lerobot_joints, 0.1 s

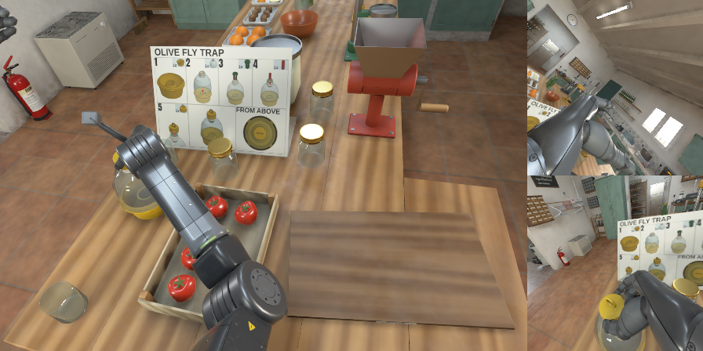R joints 56 1 -48 75 34 -57 69, 587 153 186, 1 72 -69, 100 -2 0, 31, tips 14 15 124, 14 76 125, 7 45 63, -11 43 56, -22 41 51. L joints 50 31 5 90 106 -64 39, 509 223 505, -11 -99 7, -94 9 -32, 96, tips 15 12 123, 21 -106 124, 4 -106 125, -13 -107 122, -28 -104 102. Torso joints 380. Camera 127 -317 681, 65 20 -74, 20 -98 -10
{"right_j1.pos": 55.8, "right_j2.pos": 0.6, "right_j3.pos": -48.1, "right_j4.pos": 75.4, "right_j5.pos": 33.8, "right_j6.pos": -56.5, "right_j7.pos": 69.3, "right_grip.pos": 32, "right_thumb_x.pos": 14.3, "right_thumb_y.pos": 14.5, "right_thumb_z.pos": 124.3, "right_index_x.pos": 14.1, "right_index_y.pos": 75.6, "right_index_z.pos": 125.1, "right_middle_x.pos": 6.6, "right_middle_y.pos": 45.3, "right_middle_z.pos": 62.7, "right_ring_x.pos": -10.6, "right_ring_y.pos": 43.0, "right_ring_z.pos": 55.6, "right_little_x.pos": -22.0, "right_little_y.pos": 41.5, "right_little_z.pos": 50.7, "left_j1.pos": 50.2, "left_j2.pos": 30.6, "left_j3.pos": 4.5, "left_j4.pos": 90.3, "left_j5.pos": 106.2, "left_j6.pos": -64.4, "left_j7.pos": 38.7, "left_grip.pos": 100, "left_thumb_x.pos": 15.0, "left_thumb_y.pos": 12.0, "left_thumb_z.pos": 123.1, "left_index_x.pos": 21.1, "left_index_y.pos": -105.7, "left_index_z.pos": 124.2, "left_middle_x.pos": 4.0, "left_middle_y.pos": -106.2, "left_middle_z.pos": 125.3, "left_ring_x.pos": -12.6, "left_ring_y.pos": -106.9, "left_ring_z.pos": 121.5, "left_little_x.pos": -28.1, "left_little_y.pos": -104.4, "left_little_z.pos": 102.2, "t1.pos": 379.8}

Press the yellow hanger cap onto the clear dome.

{"right_j1.pos": 56.0, "right_j2.pos": 0.6, "right_j3.pos": -47.9, "right_j4.pos": 76.0, "right_j5.pos": 33.8, "right_j6.pos": -57.2, "right_j7.pos": 69.6, "right_grip.pos": 16, "right_thumb_x.pos": 15.9, "right_thumb_y.pos": 44.8, "right_thumb_z.pos": 117.3, "right_index_x.pos": 19.1, "right_index_y.pos": 46.4, "right_index_z.pos": 117.4, "right_middle_x.pos": 6.6, "right_middle_y.pos": 45.4, "right_middle_z.pos": 62.7, "right_ring_x.pos": -10.8, "right_ring_y.pos": 43.2, "right_ring_z.pos": 55.2, "right_little_x.pos": -21.5, "right_little_y.pos": 41.4, "right_little_z.pos": 50.8, "left_j1.pos": 50.1, "left_j2.pos": 30.7, "left_j3.pos": 4.5, "left_j4.pos": 90.7, "left_j5.pos": 106.1, "left_j6.pos": -64.3, "left_j7.pos": 38.9, "left_grip.pos": 100, "left_thumb_x.pos": 15.0, "left_thumb_y.pos": 11.9, "left_thumb_z.pos": 123.1, "left_index_x.pos": 21.1, "left_index_y.pos": -105.6, "left_index_z.pos": 124.2, "left_middle_x.pos": 4.0, "left_middle_y.pos": -106.2, "left_middle_z.pos": 125.3, "left_ring_x.pos": -12.6, "left_ring_y.pos": -106.9, "left_ring_z.pos": 121.5, "left_little_x.pos": -28.2, "left_little_y.pos": -104.4, "left_little_z.pos": 102.2, "t1.pos": 379.9}
